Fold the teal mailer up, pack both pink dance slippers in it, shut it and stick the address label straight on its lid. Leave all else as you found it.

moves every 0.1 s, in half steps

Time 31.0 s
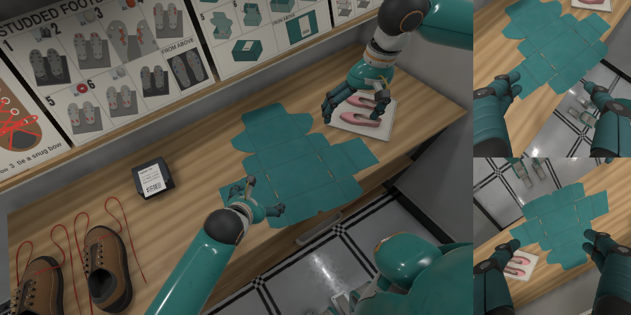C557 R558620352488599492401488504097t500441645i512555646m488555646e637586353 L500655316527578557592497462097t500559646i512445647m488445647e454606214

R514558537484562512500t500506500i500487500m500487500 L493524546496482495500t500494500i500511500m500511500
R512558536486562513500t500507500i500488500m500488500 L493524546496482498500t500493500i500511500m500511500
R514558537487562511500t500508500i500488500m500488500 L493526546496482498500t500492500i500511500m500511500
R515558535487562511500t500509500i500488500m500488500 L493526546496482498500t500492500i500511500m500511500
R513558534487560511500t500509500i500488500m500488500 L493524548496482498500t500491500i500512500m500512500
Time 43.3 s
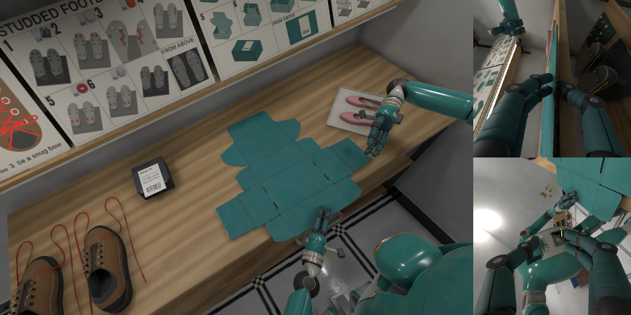C557 R588665358446519418536593497038t500472646i512527647m488527647e664637348 L554703321540508591507599488001t500512646i512494647m488494648e496684202

L487490500471500487500t500477488i500513492m500515492e365408605
L492484502466500484500t500477487i500514492m500518490e404414596
R501502498 L496478507460500481500t500477487m500519490e425414594
L496474512453502477500m500520490e436402595
L493476512455502478500t500478488i500512494e449396591
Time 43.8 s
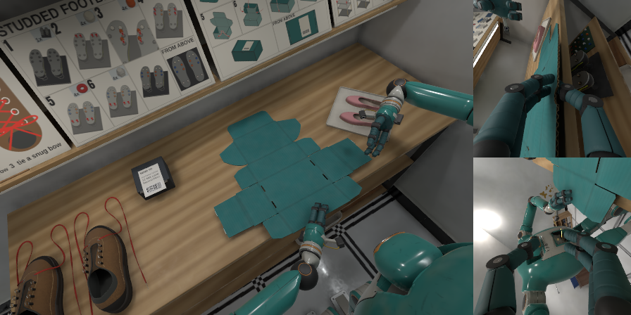C557 R588665358446519418536593497038t500472646i512527647m488527647e664637348 L551698322542531585523587456000t500509645i512497645m488492647e469660229

L493480512460502481500e462398584
L495484513464502483500e474390588
L497484514465502481500t500477487i500509495m500522489e486368599
L493482517463500480500e501356596
L491484518458500480500e512366579
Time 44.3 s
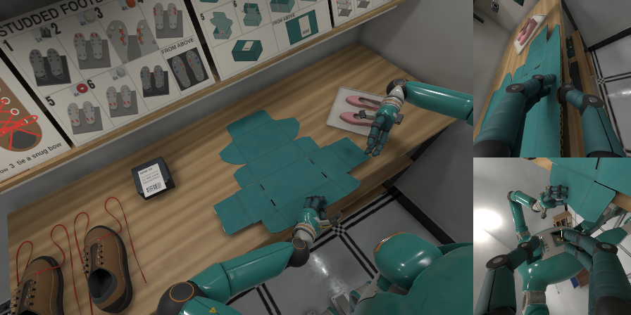C557 R588665358446519418536593497038t500472646i512527647m488527647e664637348 L549693326550550571536562431000t500510646i512498644m488492647e463627253

L492486519453502477500i500508497m500523489e521382563
L490486519448502475500e524402549
L488486523446500474500
L490492524444500473500
L491496525444500473500
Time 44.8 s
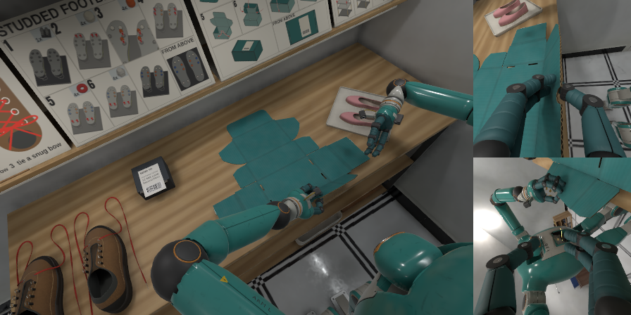C557 R588666358446519418536593497038t500472646i512527647m488527647e664637348 L546690331564563544545516412000t500510646i512498645m488491647e468605265

L490500524444500473500e512528516
L490504524446500474500e510554515
L487510520448500475500e515562519
L491514518451500474500e524568524
L493518517451500476500i500506496m500522489e530574525
